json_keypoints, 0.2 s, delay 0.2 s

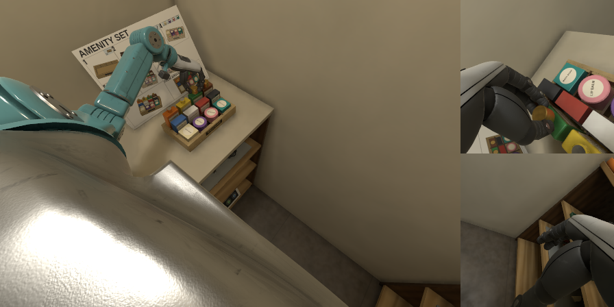R 138 -320 734, 0 0 -100, 88 -48 0, 96, tips 15 -12 123, 21 106 124, 4 106 125. L 450 527 973, 0 1 -100, -96 29 1, 17, tips 16 -31 124, 24 -63 125, 5 -63 124. Base. Head 40 58. Camera 85 44 1471, 40 34 -85, 65 -76 0
{"right": {"points": [138.3, -320.2, 854.4, 86.9, -292.7, 734.5, 188.8, -348.2, 734.2], "thumb": [15.0, -12.0, 123.1], "index": [21.2, 105.6, 124.2], "middle": [4.1, 106.3, 125.3]}, "left": {"points": [450.3, 525.8, 1093.3, 432.3, 532.9, 973.4, 467.6, 522.1, 973.1], "thumb": [15.7, -31.0, 123.8], "index": [24.2, -62.5, 125.2], "middle": [5.1, -63.1, 124.5]}, "base": [0.0, 0.0, 0.000], "head": [0.702, 1.016]}

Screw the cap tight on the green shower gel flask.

{"right": {"points": [138.5, -320.2, 854.4, 87.0, -292.7, 734.6, 188.9, -348.2, 734.3]}, "left": {"points": [450.6, 528.4, 1093.1, 445.3, 539.7, 973.2, 456.4, 520.5, 973.0], "thumb": [16.8, -54.9, 114.8], "index": [21.7, -49.1, 120.5], "middle": [5.3, -52.6, 120.0]}, "head": [0.699, 1.015]}
